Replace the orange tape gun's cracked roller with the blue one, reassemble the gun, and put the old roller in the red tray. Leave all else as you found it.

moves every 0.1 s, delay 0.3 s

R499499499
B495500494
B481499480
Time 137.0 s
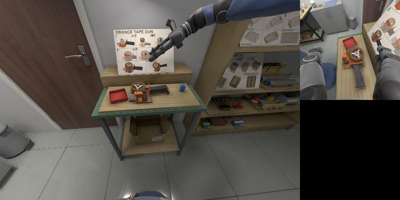C541 R504542388420559491504520598152t500408677i515590678m485590678e647474304

B466498464
B458498455
B459499456
B469499466
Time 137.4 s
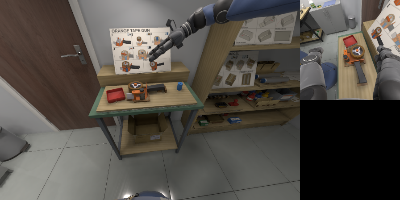C541 R504543387420559491504521598152t500408677i515590678m485590678e648473302

B485499483
hold
hold
hold
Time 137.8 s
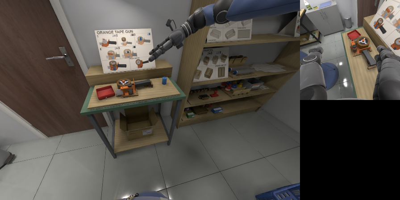C540 R504542389419559492504520598152t500408677i515590678m485590678e646474307

hold
hold
hold
hold
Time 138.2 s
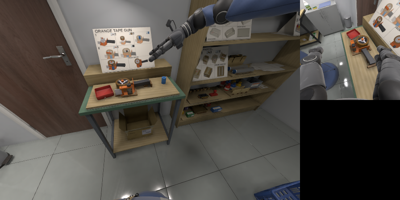C541 R504542388419559491504520598152t500408677i515590678m485590678e647474304

hold
hold
hold
hold
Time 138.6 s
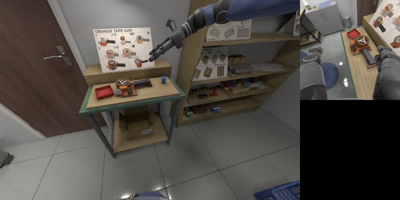C541 R504543388419559491504521598152t500408677i515590678m485590678e647474304

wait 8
R495501499492506497500t500508500i500492500m500492500
R491503499483513494500t500512500i500488500m500488500
R488503499479517492500t500511500i500489500m500489500
R488503499479518491500t500509499i500490499m500490499
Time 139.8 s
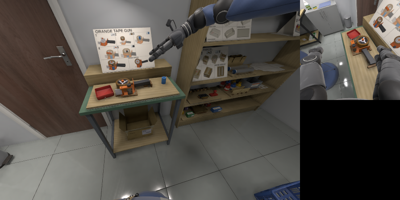C541 R504542388420559491505522597152t500408677i515590678m485590678e646474305

R489503499480518491500t500507500i500489500m500489500e494505512
R489504499480519492500t500506500i500489500m500489500e495508513
R489505499480519492500t500506500i500488500m500488500e491502512
R488504499481519491500t500507500i500489500m500489500e486496510
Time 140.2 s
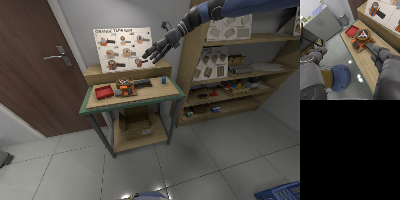C541 R500545388425566491532547582129t500423677i515575678m485575678e642473309

R488505498482520491500t500507500i500489500m500489500e485495509
R488505499482521491500t500508500i500489500m500489500
R489504499482521491500t500508500i500488500m500488500
R489505499483521491500t500509499i500488496m500488496
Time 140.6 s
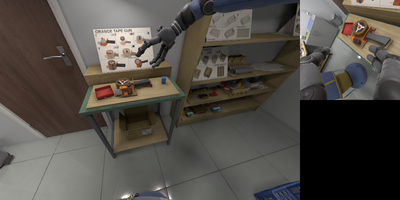C541 R496547388431572492559562552107t500431677i515561678m485561678e637472313

R488505499484522491500t500509500i500488491m500488491
R488505499484523491500t500510500i500488485m500488485
R489505499485523491500t500509500i500489486m500489486
R489506499486523491500t500511494i500496493m500496493
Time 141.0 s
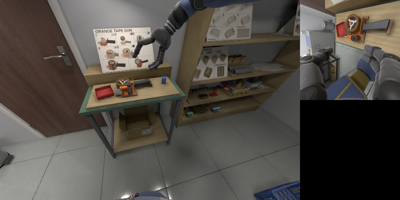C541 R492550388438578493577562514083t500441677i515546676m485546676e630470317

R488506498486523491500t500512488i500497496m500497496e479494510
R488506499486524491500t500512484e478494510
R488506499487524491500t500511491i500499498m500499498e478495510
R489507499488524491500t500510499i500493497m500493497e478497510
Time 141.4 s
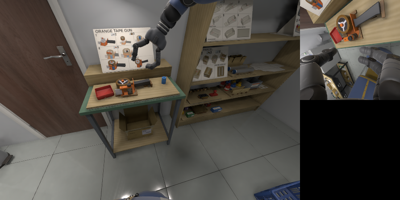C541 R488553388447584494582550473058t500454674i515534662m485534662e622468321

R489507499489525491500t500498502i500501500m500501500e477497510
R488506499489525491500t500500497i500500501m500500501e477497511
R488506499490526491500t500504495i500496499m500496499e475497511
R488507499491526491500t500499497i500501500m500501500e474498511
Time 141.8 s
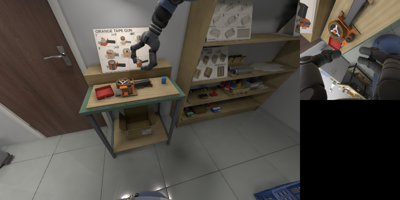C541 R484556388456590495571531436040t500468663i515530659m485530659e612466325

R488507498492526491500t500499498i500502500m500502500e474499510
R488507498492526491500e472499510
R489507499493526491500e471499510
R489507499494527491500e471499510
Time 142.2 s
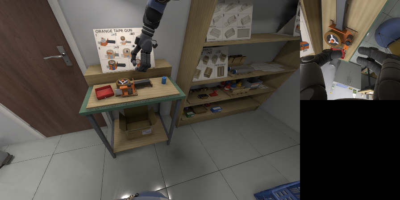C541 R479560388466594496543512411040t500467659i515530659m485530659e602465329

R488508499494527491500e470500510
R488509499495527491500e468501510
R488509499496527491500e468501509
R489508499497527491500
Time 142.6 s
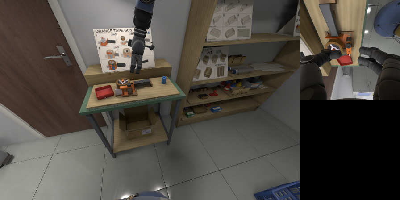C541 R476563388477597498505499400044t500466658i515533660m485533660e590464333

R489508499498527491500e464497504
R488509498499527491500e463496503
R489507499500526492500e466499504
R491506499500522493500
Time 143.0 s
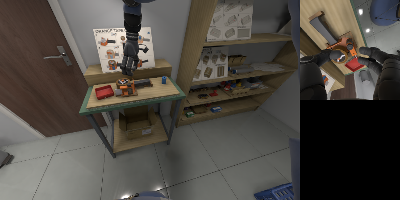C541 R471568388488599499465495407044t500466658i515533660m485533660e576464336

R495504499500513496500
R497501499
hold
hold
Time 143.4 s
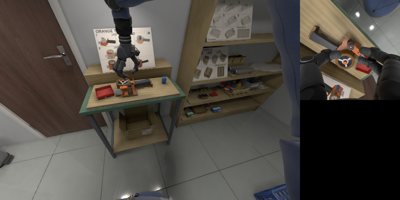C541 R468571388499600500435499424044t500466658i515533660m485533660e566464337

hold
hold
R498498498
hold
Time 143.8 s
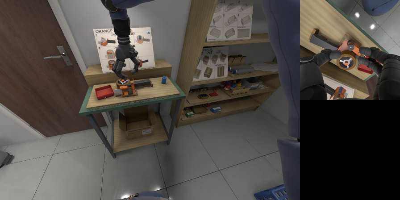C541 R468571388499600500434500425044t500466658i515533660m485533660e565464337

hold
hold
R498502499500511499500
R497506499500524499500e498510508
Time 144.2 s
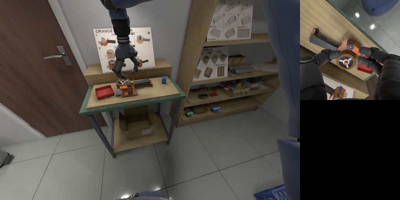C541 R468571387499600500434500425044t500466658i515533660m485533660e565464337

R496509500500532500500e496504504
R496510500500535500500e497505504
R496510499500536500500e499513510
R497511500500536500500e498511508
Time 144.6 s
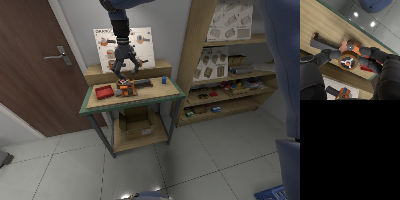C541 R467573388500600500418500442044t500466658i515533660m485533660e565465338

R497514500500536500500e497507505
R497517499500534500500e498512509
R498519499500526500500
R499518500500516500500
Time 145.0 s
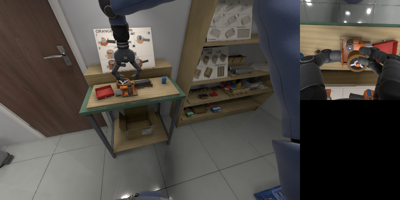C541 R466578388500600500400500492044t500466658i515533660m485533660e564468340

R499510499500508500500
hold
hold
hold
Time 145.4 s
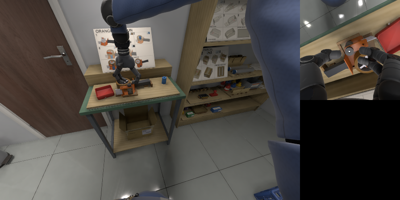C541 R466586388500600500403500526044t500466658i515533660m485533660e564474345

R499500500t500504500i500496500m500496500
R500501500t500506499i500497499m500497499
R501503499t500503500i500497500m500497500
R501503499t500505498i500497499m500497499
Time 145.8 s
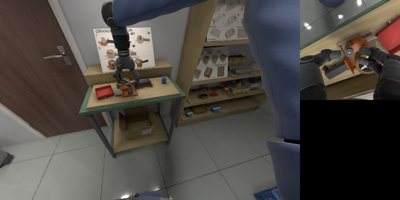C541 R465586388500600500404500527044t500466658i515533660m485533660e564474345

R500504499t500509497i500492498m500492498
R499504499t500501500i500499500m500499500
R499504499t500496502i500502501m500502501
R499504499
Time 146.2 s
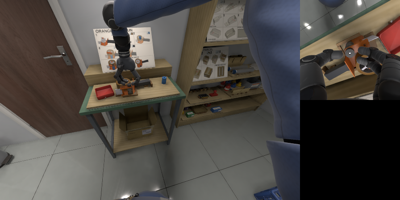C541 R466587388500600500404500526034t500472657i515529659m485528659e565475345

R499504499
R499504499
R499503499
R499499499
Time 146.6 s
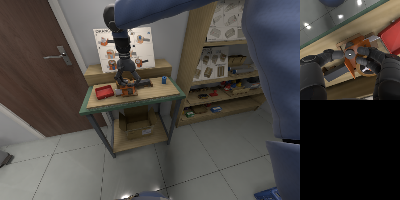C541 R466590388500600500404500526036t500470658i515529660m485529660e565477346

hold
Ri500501501
Ri500500501
hold
hold
R499498499
R499496499
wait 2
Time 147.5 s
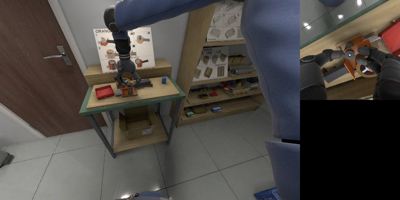C541 R466590388500600500404500526037t500469659i515529660m485529660e565477346

hold
R500499499t500505500i500496500m500496501
Ri500495500
Rt500505500i500495500m500495500
Rt500503500i500495500m500495500
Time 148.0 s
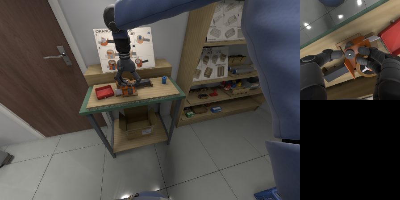C541 R466589388500600500404500526037t500469659i515529660m485529660e565477346

Rt500502500i500495500m500495500
Rt500502500i500495500m500495500
Rt500503500i500495500m500495500
Rt500504500i500495500m500495500
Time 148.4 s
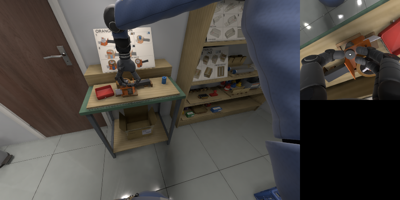C541 R466589388500600500404500526025t500475659i515523660m485523660e565477346

Rt500499500i500495500m500495500
Ri500500499m500495500
Rt500502499i500498499m500499499
Rt500507497i500496498m500497498
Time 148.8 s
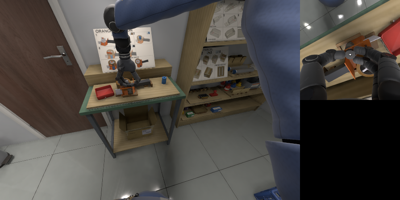C541 R466589388500600500404500526018t500477659i515518661m485518660e565476346

Rt500510495i500493497m500495496
Rt500507497i500495498m500496498
Rt500508497i500494498m500494498
R499498499501500500500
R499498499501498500500i500494497m500494497
R499499499501492500500i500493497
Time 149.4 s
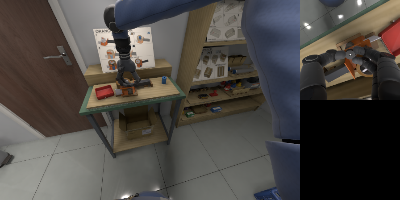C541 R466590388500600500404500526015t500478658i515516660m485516660e565477346

R499499499500482500500
R499499499500467499500m500494497e494490494
R499499499500455500500t500509496i500493497m500493497
R499498499501450500500i500492496m500492496e493484489
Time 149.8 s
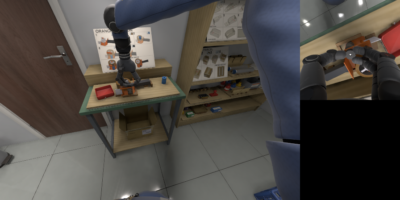C541 R466590388500600500401500513015t500479658i515516660m485516660e565476345

R499498499501449500500t500509495
R499498499500448500500e490484488
R499498499500448500500
R499498499500448500500
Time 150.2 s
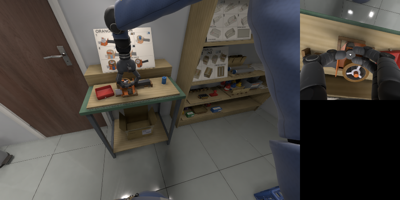C541 R466590388500600501416500446014t500479658i515516660m485516660e562469341

R499498499500448500500e489485487
R500498499501449500500
R500498499501449500500e487484485
R499498499500448500500
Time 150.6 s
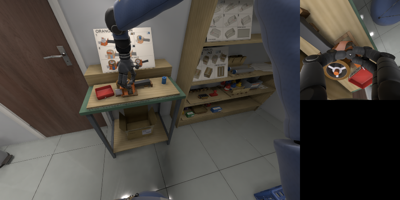C541 R466590388500600499478499403014t500479658i515516660m485516660e557462335

R499498499500447500500e484485485
R499498499500446501500
R499498499500446501500e483486484
R499498499501446500500
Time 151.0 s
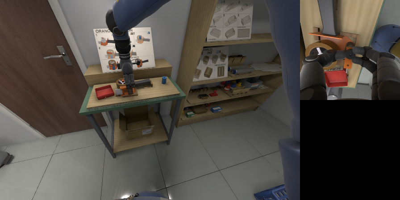C541 R466590388500600499552499415014t500479658i515516660m485515660e551454328

R499498499501446500500
R499498499500446500500
R500498500500446500500e478490483
R499498499500446501500
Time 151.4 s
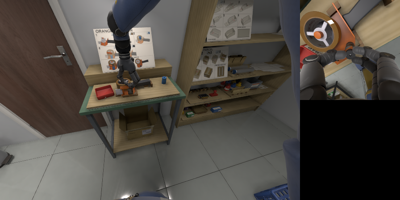C541 R466590388500600499598500478014t500479658i515516660m485515660e543448320

R499498499500445501500
R500498500500446500500
R499498500500446500500e473494483
R499498499500450500500e482497490
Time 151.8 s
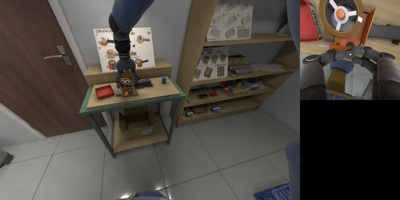C541 R466589388500600499583500556014t500479658i515516660m485515660e534443313

R499499499500458500500e501502503
R500499499500472500500e510504510
R500498500500488500500
hold
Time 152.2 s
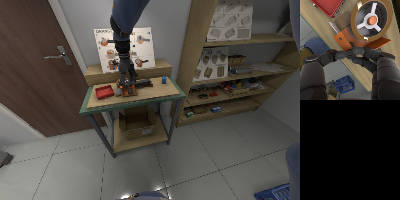C541 R466589388501600500525500597014t500479658i515516660m485515660e528442308

R499499499500500500500
hold
Rt500505498i500496498m500496498
Rt500501500i500499500m500499500e505504506
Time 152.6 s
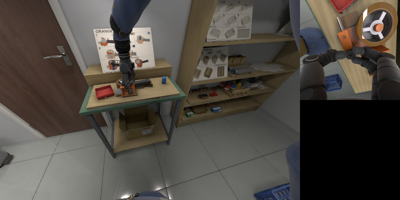C541 R466589388501600500514500599014t500479658i515516660m485515660e530442309

R499499499500505500500t500499500i500501500m500501500e514506513
R499499499500512500500t500497500i500503500m500503500e523510521
R499498499500526500500t500496499i500504499m500504499e527513524
R500499499500542500500t500493499i500510499m500510499
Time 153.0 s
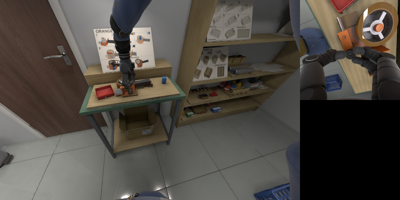C541 R466589388501600500517500599016t500478659i515517660m485516660e533443311

R500499499500552499500t500493500i500510500
R499499499500555499500t500497500i500506500m500506500
R498500499500555500500t500501500
R499500499500554500500t500502500
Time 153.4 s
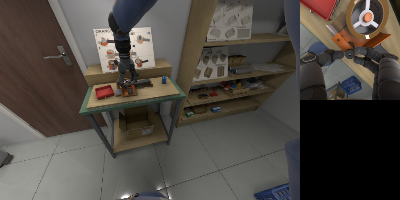C541 R466589388500600499566500575031t500471658i515525659m485525660e543448320

R499499499500553499500
R499499499500553499500e512517517
R498499498500553500500
R499499499500553500500
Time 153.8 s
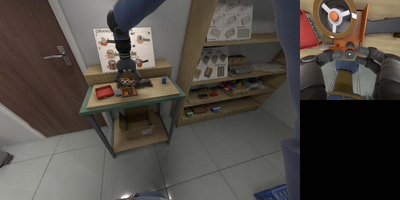C541 R466589388500600499600500504033t500471658i515527660m485526660e552455329

R500500499500553499500e511519517
R499500499500552499500
R498499499500551500500e508517514
R499499499499551500500
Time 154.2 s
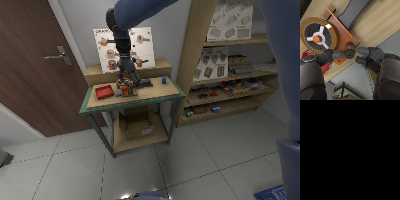C541 R466589388499600500573500431033t500472658i515527660m485526660e559462336

R499499499500551500500
R499500499500549499500e506518513
R499499499500546499500e501510507
R499499498500543499500e500507505
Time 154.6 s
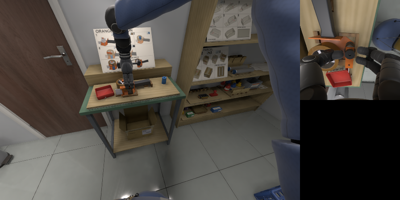C541 R466589388499600500505500400033t500472658i515527660m485526660e563470342

R498499498500543500500
R499499499500546500500e504516511
R500500500499549500500
R499499499500551500500e503516510
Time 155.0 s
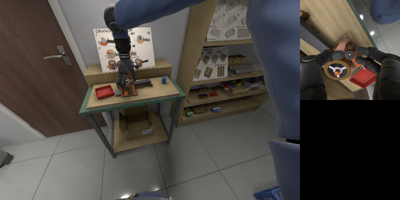C541 R466589388499600501442500418033t500472658i515527660m485526660e565474345

R499500499500551500500
R499499499500550499500
R499499499500550499500e501516509
R498499499500551500500
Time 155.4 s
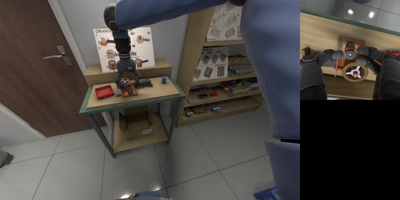C541 R466589388499600501402500479033t500472658i515527660m485526660e567481349

R499499499500551500500e502515508
R499499499500549500500e499509505
R499499499500543500500e496492496
R498499499500533500500e493481490
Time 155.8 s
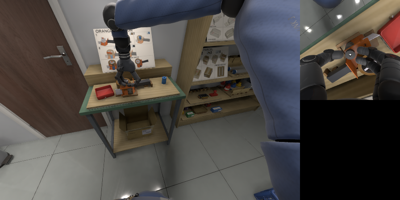C541 R466589388500600501414500552033t500472658i515527660m485527660e568487352

R499498499500518500500
R499499499500506500500e498496498
hold
hold
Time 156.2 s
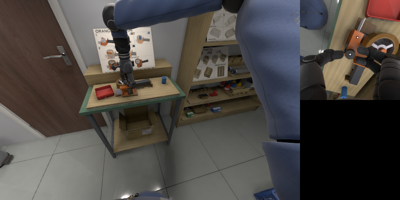C541 R466589388501600500448500586033t500472658i515527660m485526660e566482350

Rt500505500i500496500m500496500
Re498497498
Ri500496500m500496500
Rt500503500i500496500m500496500e498496498
